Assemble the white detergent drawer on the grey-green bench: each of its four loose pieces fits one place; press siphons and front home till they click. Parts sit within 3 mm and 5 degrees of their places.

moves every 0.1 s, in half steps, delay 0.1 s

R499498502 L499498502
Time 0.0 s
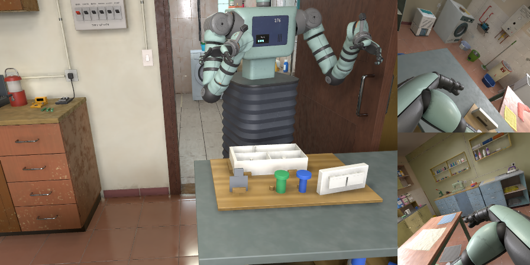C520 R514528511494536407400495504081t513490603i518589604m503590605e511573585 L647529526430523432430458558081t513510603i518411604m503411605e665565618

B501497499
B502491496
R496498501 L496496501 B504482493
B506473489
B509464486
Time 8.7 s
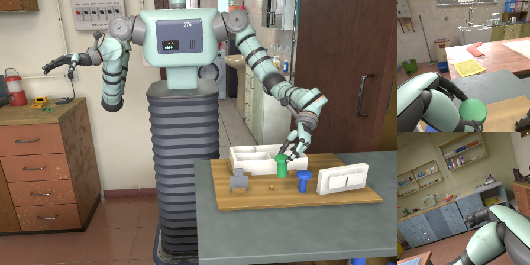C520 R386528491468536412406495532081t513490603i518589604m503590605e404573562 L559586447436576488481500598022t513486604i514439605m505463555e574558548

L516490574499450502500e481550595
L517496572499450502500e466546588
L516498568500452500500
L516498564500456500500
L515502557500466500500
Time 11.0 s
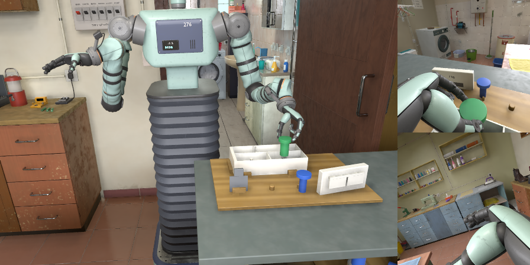C520 R386528491468536412406495532081t513490603i518589604m503590605e404573562 L568587477455575452427500568022t514485604i514439605m505462553e561574586

L499508502
L499508502
L499508502
L499508502
L499508502
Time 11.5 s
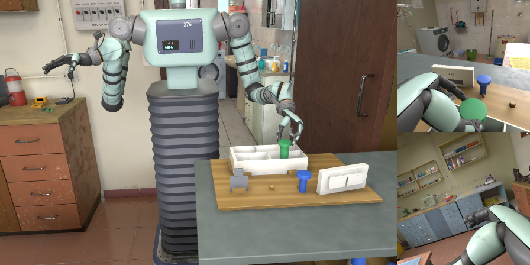C520 R386528491468536412406495532081t513490603i518589604m503590605e404573562 L568590478455575452427500568022t514485604i514439605m505462553e561574586

L499508502
L499508502
L499508502
L499508502
L499508502
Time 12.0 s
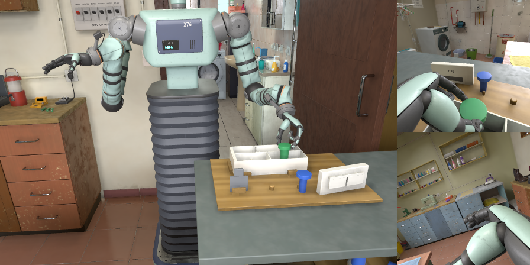C520 R386528491468536412406495532081t513490603i518589604m503590605e404573562 L568593478455575452427500568022t514485604i514439605m505462553e560574587

L499508502
L499508502
L499508502
L499508502
L499508502
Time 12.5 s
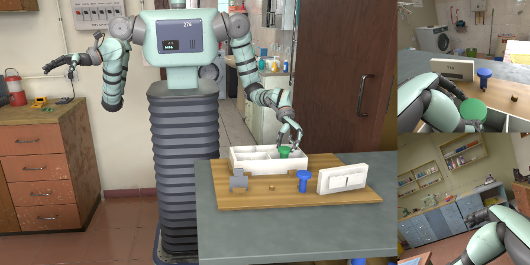C520 R386528491468536412406495532081t513490603i518589604m503590605e404573562 L568596478455575452426500568022t514485604i514439605m505462553e560574587

L497506501
L497504501
hold
hold
L500498500
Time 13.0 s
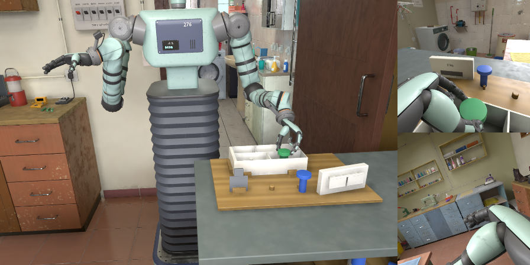C520 R386528491468536412406495532081t513490603i518589604m503590605e404573562 L568598478455575452426500568022t514485604i514439605m505462553e560574588

hold
Lt500481496i501518495
Lt500491499i500509499
L499496502t501500500i501500500
L499494502t500501500i501499500
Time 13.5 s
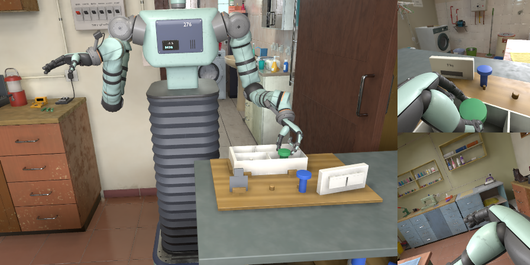C520 R386528491468536412406495532081t513490603i518589604m503590605e404573562 L568598478455575452427500568023t514486604i513439605m505462553e560574588

Lt501501500i501499500
Lt500502500i500498500
Lt500503500i500497500
L500490500t499507500i499492500m500501504
L500482500t499505500m500501506
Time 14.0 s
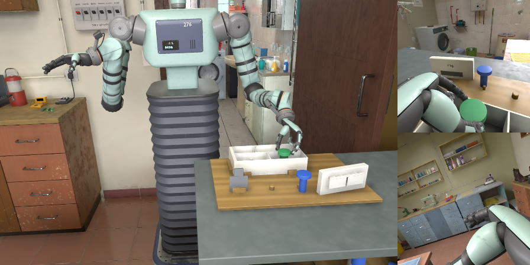C520 R386528491468536412406495532081t513490603i518589604m503590605e404573562 L568598478455575452427500568027t514489605i514435605m505462553e560574588

L494478506t499503500m500501506
L486478512m500500505
L476484517
L468492521m500500502
L473500519
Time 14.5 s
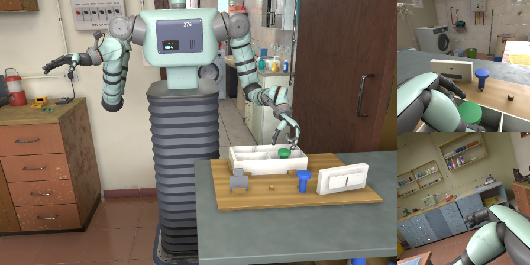C520 R386528491468536412406495532081t513490603i518589604m503590605e404573562 L565594480455575452426500568035t513493605i513428606m505464561e558575589

L486508512m500500501e502498513
L496516507e512496510
L499522502
L499522502
L499526502
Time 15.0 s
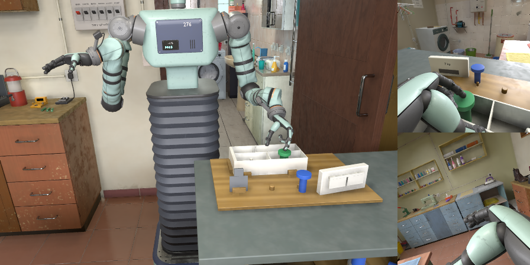C520 R386528492468536412406495532081t513490603i518589604m503590605e404573562 L562596482456575451426501568035t513494605i514428606m505464562e557575593

L499528497i498501500
Li495502500
L500514494i494503500
L500500492i493505500
L502484492
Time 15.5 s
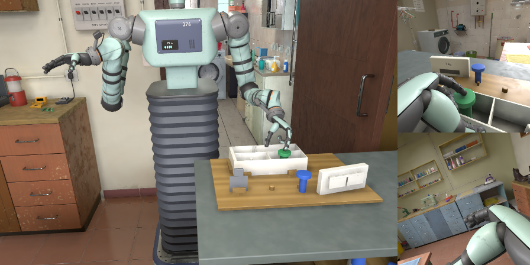C520 R386528493468536412406496532081t513490603i518589604m503590605e404573562 L561597484457575449426503567036t513494605i517425605m505464562e556575594

L501466496i495504500
L500464500i499502500
L499480504i502499500
hold
hold
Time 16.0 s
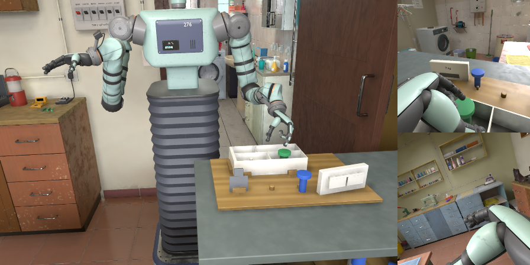C520 R386528491468536412406495532081t513490603i518589604m503590605e404573562 L562591482456575452426500568034t513493605i511430605m505464562e557575592

hold
hold
hold
L500498500
L500498500
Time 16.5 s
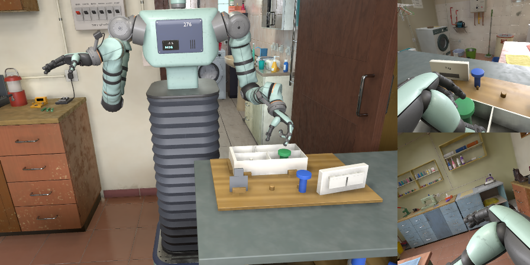C520 R386528491468536412406495532081t513490603i518589604m503590605e404573562 L562591482455575452427500568034t513493605i513429605m505464562e557575592

hold
hold
L501486498500490500500t500503500i500496500e499500496
L502474494500480500500t500506500i500493500e493502487
L504468482500468500500i500494500e484506470
L506468468500460500500e476506450
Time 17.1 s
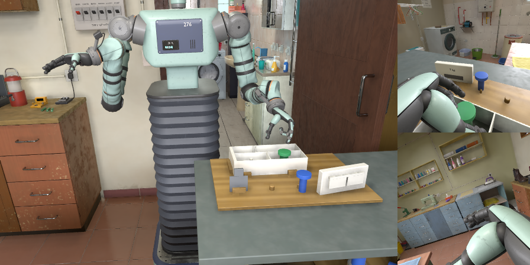C520 R386528491468536412406495532081t513490603i518589604m503590605e404573562 L562588481461575447420500560041t513497605i512424605m505464562e556575591

L510480455501456498500e474504437
L511494445501452498500e475500427
L512502443500450500500e478494422
L513504445500450500500e481488421
L512504447499454497500e487484421
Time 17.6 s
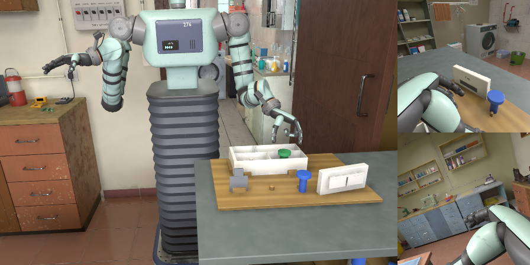C520 R386528491468536412406495532081t513490603i518589604m503590605e404573562 L566586467487576436402499519044t513499605i512422605m505464562e550575573

L511504453499458497500e491480424
L508502461500464500500e482480431
L506500466500470500500
L505500477500478500500
L503500484500486500500
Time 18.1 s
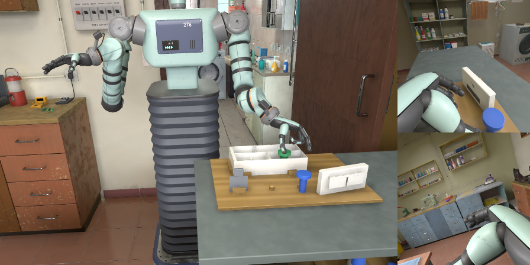C520 R386528491468536412406495532081t513490603i518589604m503590605e404573562 L569587454510575435401500484044t513499605i512422605m505464562e545570554

L502498494500492500500
hold
L501496503
hold
hold
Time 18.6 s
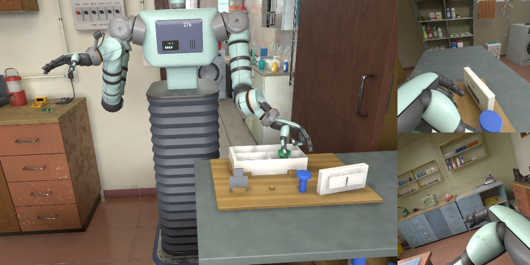C520 R386528491468536412406495532081t513490603i518589604m503590605e404573562 L570588453514575436402500479044t513499605i512422605m505464562e543568550

hold
hold
L499496504
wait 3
L504516489t500496500i500505500
L508536475498500499500
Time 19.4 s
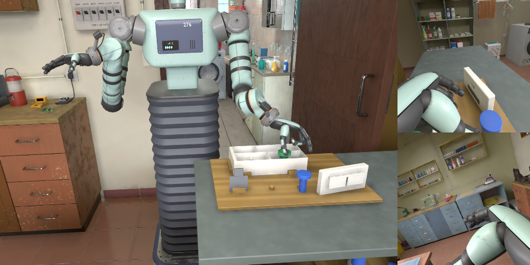C520 R386528491468536412406495532081t513490603i518589604m503590605e404573562 L570587453514575436402500479044t513499605i512422605m505464562e543568550

L510542469t500496500
L510538469t500496500i500505500
L508532475t500496500i500505500
L506524481i500505500
L503510490t500497500i500505500
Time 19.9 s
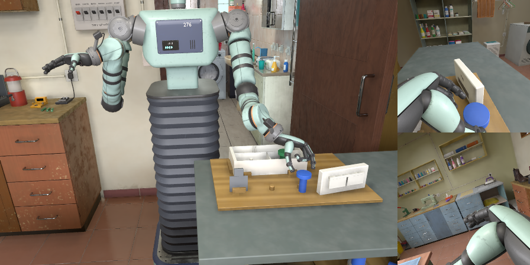C520 R386528491468536412406495532081t513490603i518589604m503590605e404573562 L572598445514575435402500479034t513494605i513430605m505464562e545564543

Lt500497500i500505500
Lt500496500i500505500
L501498503t500496500i500505500
Lt500496500i500505500
Lt500496500i500505500
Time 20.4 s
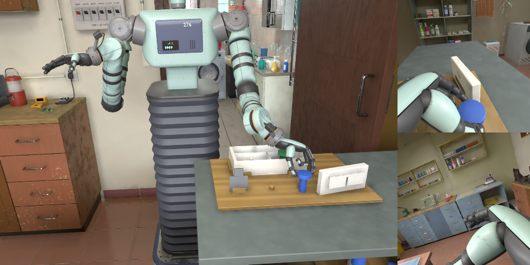C520 R386528491468536412406495532081t513490603i518589604m503590605e404573562 L572600443514575435402500479027t513489605i513436605m505464562e545563541

Lt500494500i501506499
Lt501486498i502513497m500500497
Lt501480496i502519495
Li502518495
L499494502t501479495i502520494m500500497
L499476502t501480496
